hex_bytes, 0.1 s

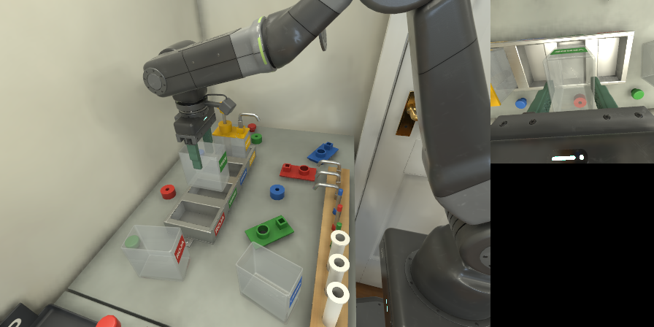R -130 364 516, 0 100 0, -30 0 -95, 58. Base. Camera 516, -4 61 79, 100 7 0

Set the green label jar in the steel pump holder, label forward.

80480283380080080087B800800800
